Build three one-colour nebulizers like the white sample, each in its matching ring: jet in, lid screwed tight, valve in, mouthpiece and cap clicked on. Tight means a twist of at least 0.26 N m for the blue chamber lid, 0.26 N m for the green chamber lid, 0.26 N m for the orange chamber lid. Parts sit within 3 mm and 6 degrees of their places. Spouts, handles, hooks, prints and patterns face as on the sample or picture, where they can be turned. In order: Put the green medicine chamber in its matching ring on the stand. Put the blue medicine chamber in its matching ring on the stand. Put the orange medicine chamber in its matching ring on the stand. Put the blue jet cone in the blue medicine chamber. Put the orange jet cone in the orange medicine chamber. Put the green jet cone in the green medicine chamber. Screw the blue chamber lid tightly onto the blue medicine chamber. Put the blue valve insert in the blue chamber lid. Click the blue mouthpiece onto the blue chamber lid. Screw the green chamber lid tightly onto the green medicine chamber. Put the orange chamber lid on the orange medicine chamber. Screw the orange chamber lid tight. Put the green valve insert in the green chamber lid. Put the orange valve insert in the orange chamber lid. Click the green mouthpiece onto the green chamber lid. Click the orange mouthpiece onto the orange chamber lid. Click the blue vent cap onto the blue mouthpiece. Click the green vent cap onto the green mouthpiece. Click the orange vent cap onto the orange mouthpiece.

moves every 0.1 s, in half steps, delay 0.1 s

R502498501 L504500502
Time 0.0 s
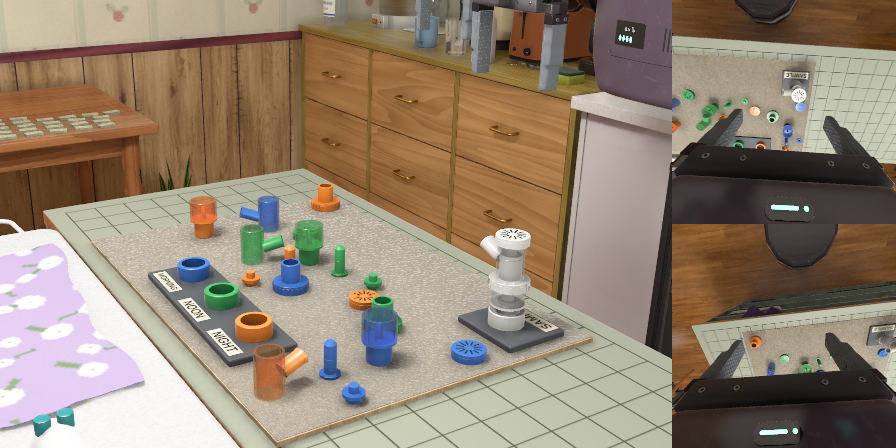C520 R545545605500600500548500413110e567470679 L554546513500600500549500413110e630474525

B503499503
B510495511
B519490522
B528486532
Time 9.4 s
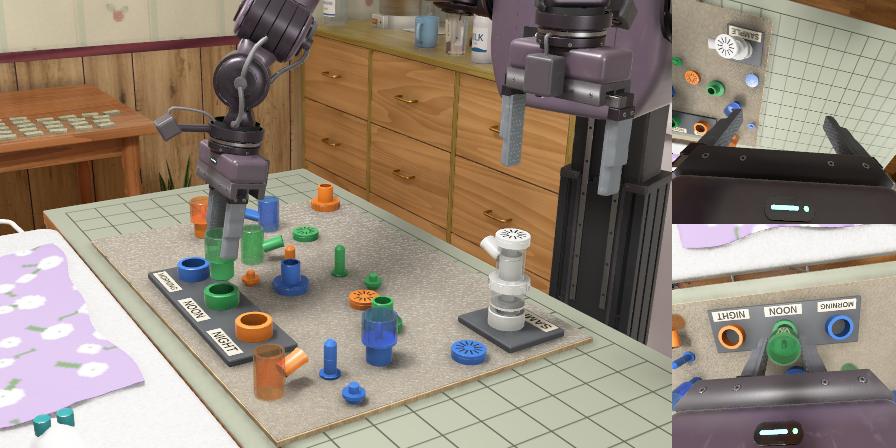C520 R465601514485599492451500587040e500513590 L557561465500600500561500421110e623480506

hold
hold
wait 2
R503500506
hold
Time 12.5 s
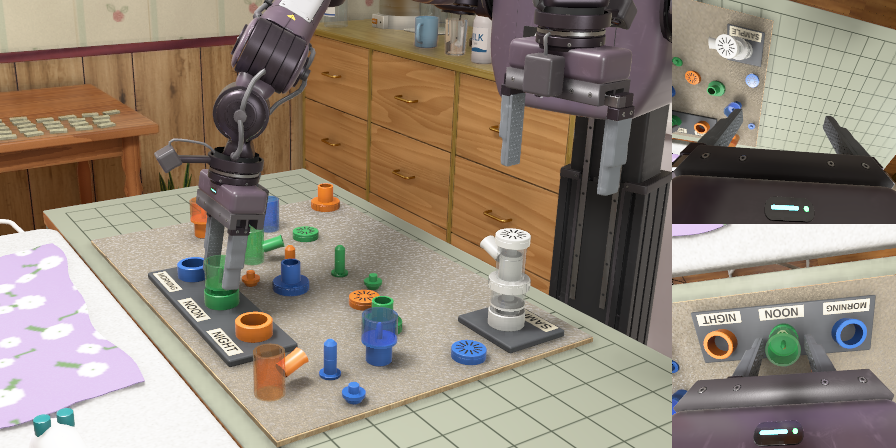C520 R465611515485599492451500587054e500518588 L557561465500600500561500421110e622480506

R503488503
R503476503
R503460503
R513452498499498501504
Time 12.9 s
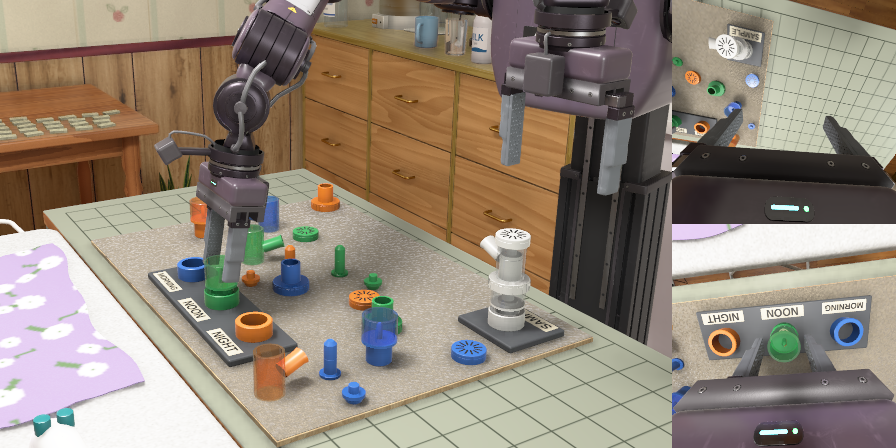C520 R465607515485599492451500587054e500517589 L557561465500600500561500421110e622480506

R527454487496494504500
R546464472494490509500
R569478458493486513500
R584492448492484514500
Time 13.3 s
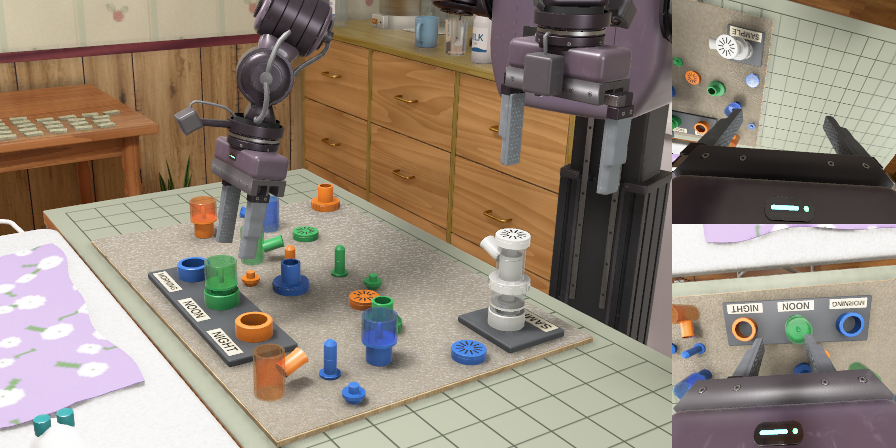C520 R472599510481597488446500584058e500511590 L557560465500600500561500421110e622480506

R590498442489482514500
R592500439489482514500e538500464
R592500439489482514500e545500460
R591500441486480514500e545504460
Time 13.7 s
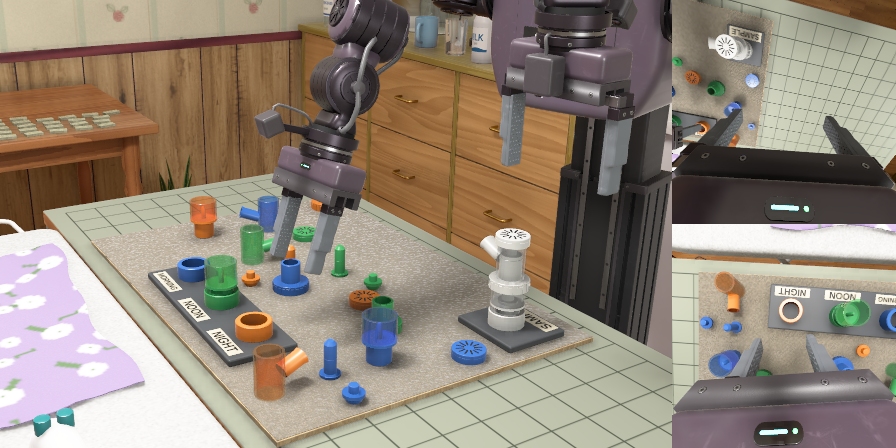C520 R492599496473593477435500576058e506510584 L557561465500600500561500421110e622480506

R590500442485482513500
R578504451487484510500
R562508462490488507500
R539508477494492506500
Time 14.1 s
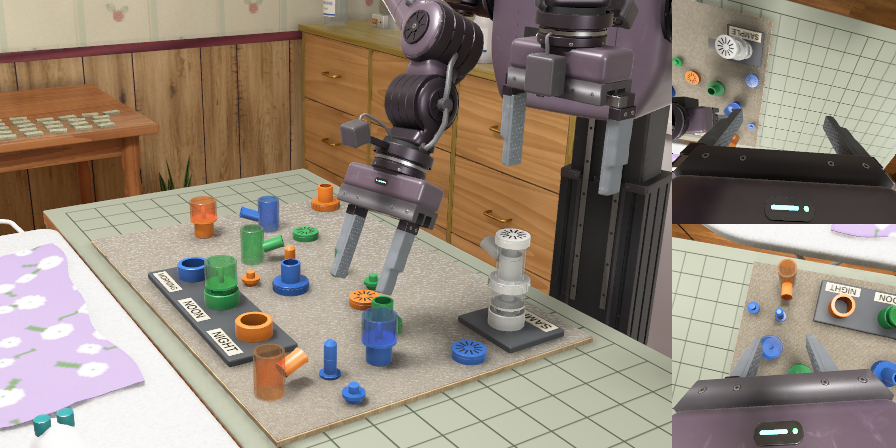C520 R511599484468588465426500567058e515510576 L557561465500600500561500421110e622480506

R517508491497496503500
R504506499
R500502503
hold
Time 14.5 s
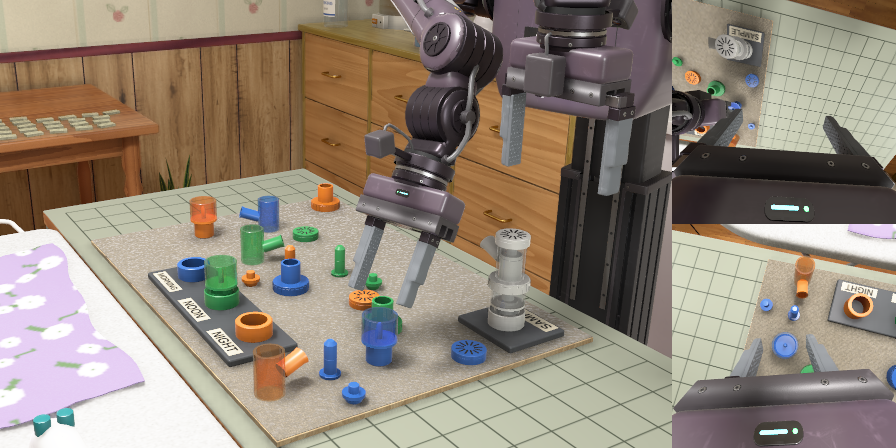C520 R514601481467587462424500565058e518512574 L557561465500600500561500421110e622480506

hold
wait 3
R497496503
hold
R499498504
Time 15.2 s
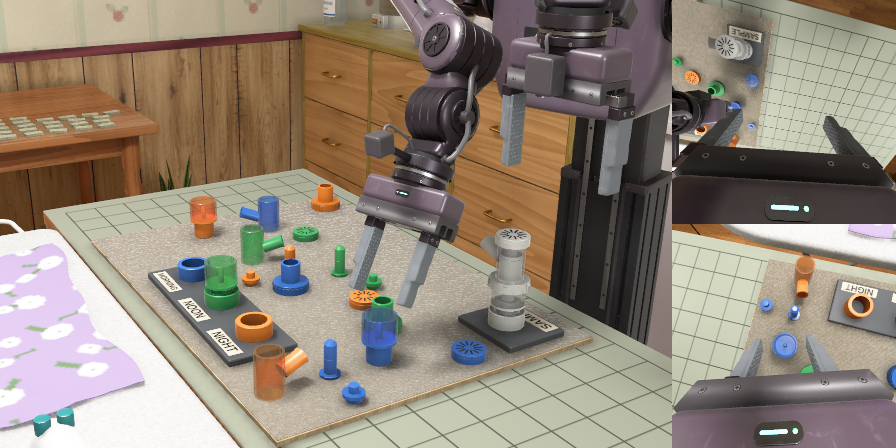C520 R514601481467587462424500565058e518512574 L557561465500600500561500421110e622480506

hold
hold
R500504503
R500514503
R500524503
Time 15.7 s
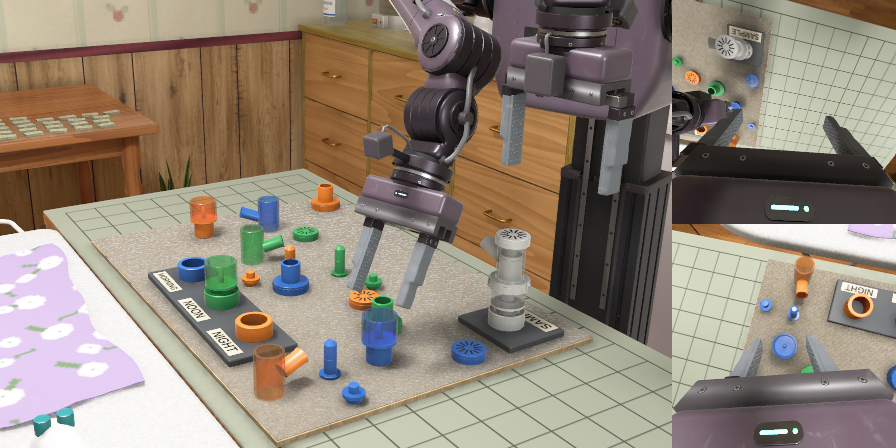C520 R514602481467587462424500565058e518512574 L557561465500600500561500421110e622480506

R500532503
R500536503e499538496
R500532503e497538497
R499524504
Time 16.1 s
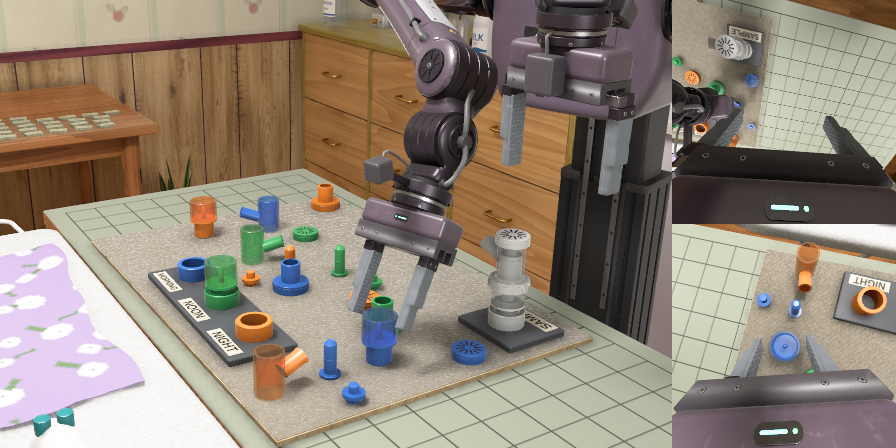C520 R514609481467587462424500565058e518518573 L557561465500600500561500421110e622480506

R500512503
R501504504
hold
hold
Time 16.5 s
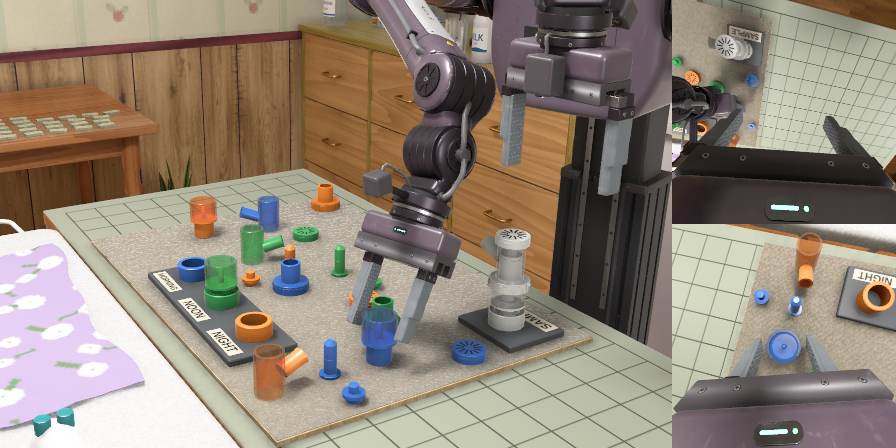C520 R514612481467587462424500565058e518521573 L557561465500600500561500421110e622480506

R499498504500500500479
hold
hold
R500498503
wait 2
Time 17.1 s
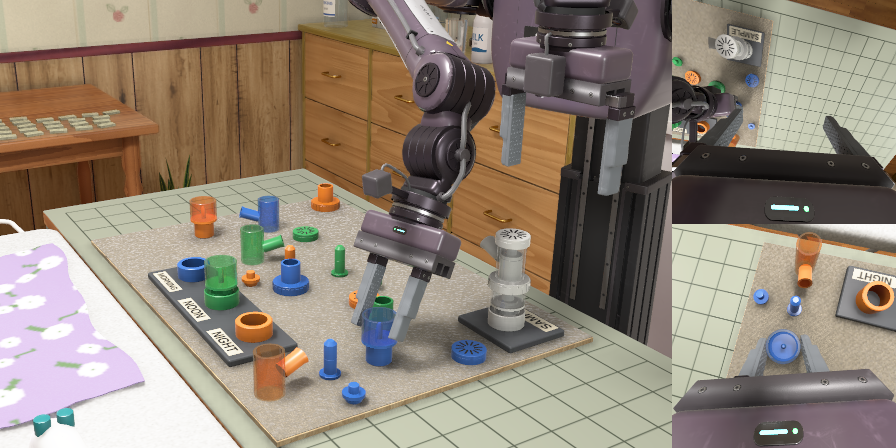C520 R514612481467587463424500565041e518521573 L557561465500600500561500421110e622480506

hold
R500498503499500499496
hold
hold
hold
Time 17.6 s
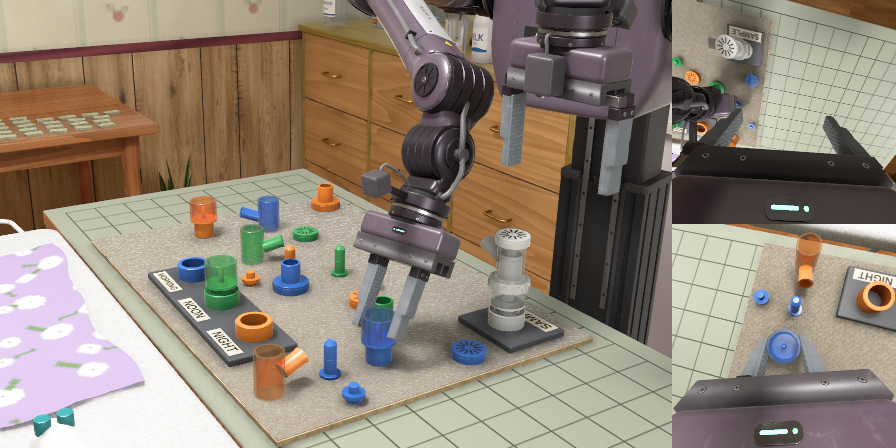C520 R514612481468587462424500565040e518521573 L557561465500600500561500421110e622480506

R501494504
R500486506
R497476506
R493468510
R481462523
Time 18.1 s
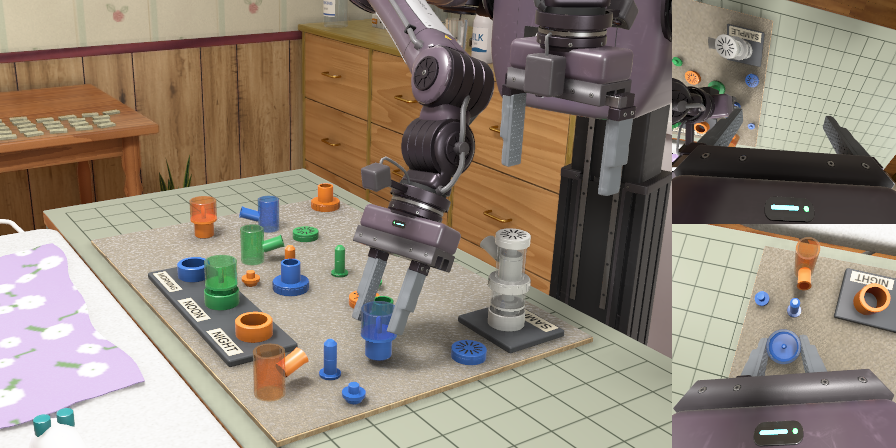C520 R514610481468587462424500565040e517519573 L557561465500600500561500421110e622480506

R467460537
R453462552
R439464563
R430468572e446468562
